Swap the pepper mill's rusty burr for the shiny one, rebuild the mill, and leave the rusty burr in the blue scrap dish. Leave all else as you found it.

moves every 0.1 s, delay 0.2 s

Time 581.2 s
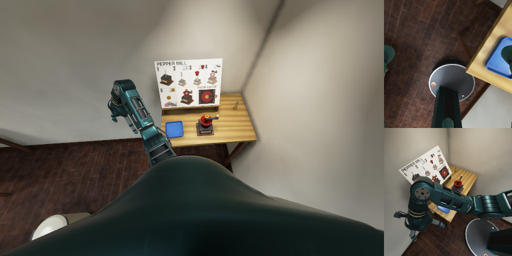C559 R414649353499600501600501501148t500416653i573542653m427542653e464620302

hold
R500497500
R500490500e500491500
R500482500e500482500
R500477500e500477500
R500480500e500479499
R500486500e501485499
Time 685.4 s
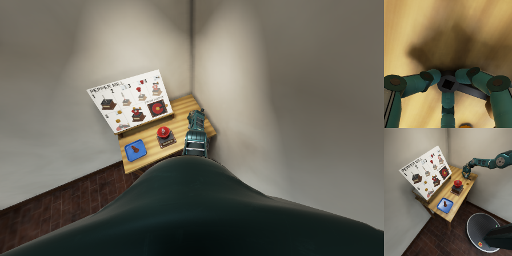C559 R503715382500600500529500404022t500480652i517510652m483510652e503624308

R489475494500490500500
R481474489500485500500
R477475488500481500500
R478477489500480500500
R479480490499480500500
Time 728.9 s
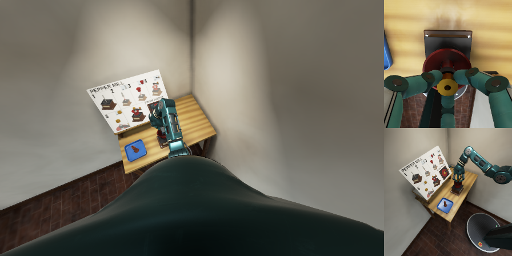C559 R452678356500600500599500485019t500482652i515509651m483510652e486635291

R501500501501545500500i460476464m536479468
R503500501501535500500
R502500498500523500500t500530480m540477465
R499500497
hold
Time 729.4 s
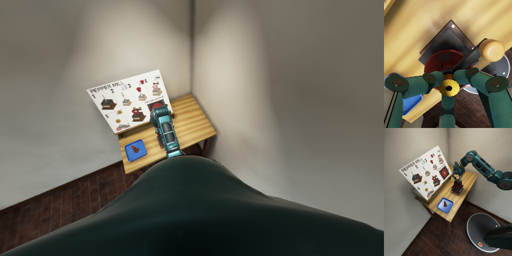C559 R452678356500600500562500421019t500485650i514508651m481511652e485639282

R498500497500503500500
hold
hold
Rt500517492i478488486m525486486
Rt500501500i499500500m501500500
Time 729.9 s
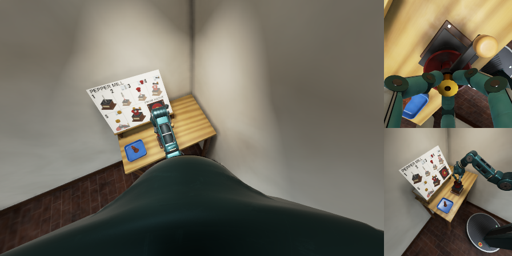C559 R452678356499600500555500417019t500484651i514508651m481511652e485640282

Rt500499500i501500500m499500500
Rt500499499i501500499m498501500
Rt500499499i500500499m498501500
Rt500499499i500500499m498501500
Rt500491500i508505499m493504500
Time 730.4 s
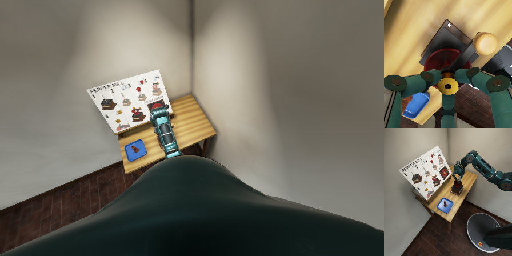C559 R452678356499600500554501416025t500481652i518510652m480512652e485640282

Rt500487501i513507500m491505500
Ri512507500m494504500
Ri506503501
R501500501
hold
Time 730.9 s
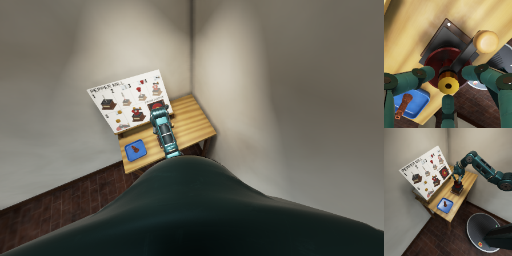C559 R452678356499600500554500416047t500469652i528516652m472516652e485640282

hold
hold
R500494500
R500486500
R500480498503499500500
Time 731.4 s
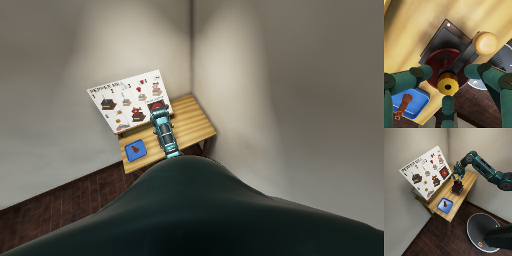C559 R452678356500600500554500416050t500467652i529517653m472516652e485640282

R502480494507496501500
R504482490511493501500
R505484488513491502500
R505485488514491502500
R505487489515491502500
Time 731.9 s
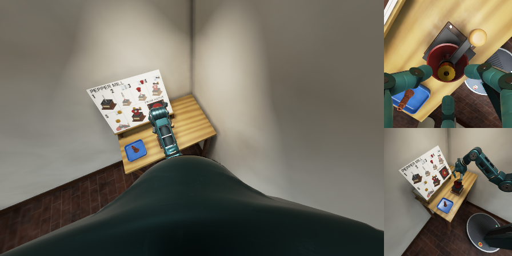C559 R453668353498599512559510420050t500467652i529517653m472516652e487642276

R505488489515491502500
R504488490515491503500
R504488490515490503500
R504489490516490502500
R505489489516491502500
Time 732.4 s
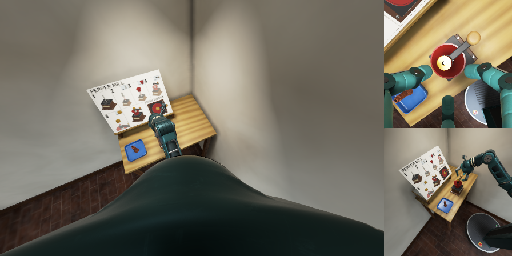C559 R455661348490592537570533437050t500467652i529517653m472516652e494646260

R505488489515491502500
R505487489515491502500
R505487490515491503500
R506487489515491503500
R506486488513492502500
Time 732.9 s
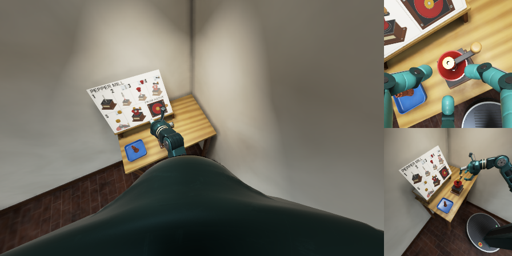C559 R457654343479578558578550461050t500467652i529517653m472516652e499647244

R505488490510494501500
hold
hold
hold
R499500501500500500500
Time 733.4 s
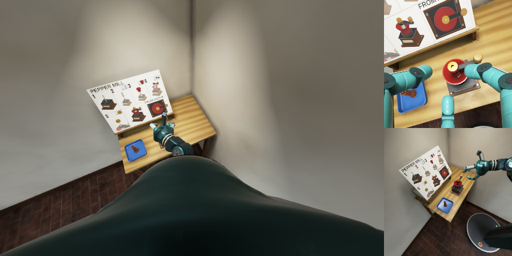C559 R459649339471567568579557478050t500467652i529517653m472516652e499646236

R500500500
hold
hold
hold
hold
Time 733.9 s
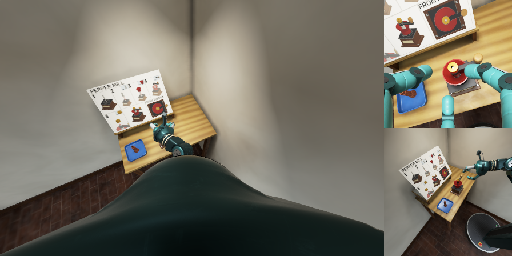C559 R459649339470567568579557478050t500467652i529517653m472516652e500646236

hold
hold
hold
hold
hold
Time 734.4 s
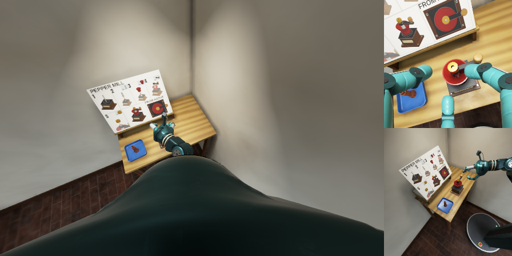C559 R459649339471567568579557478050t500467652i529517653m472516652e500646236

hold
hold
hold
hold
hold
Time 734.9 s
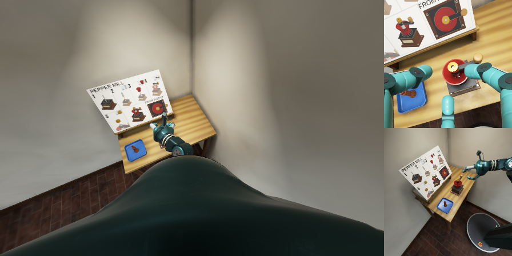C559 R459649339471567568579557478050t500467652i529517653m472516652e500646236

done
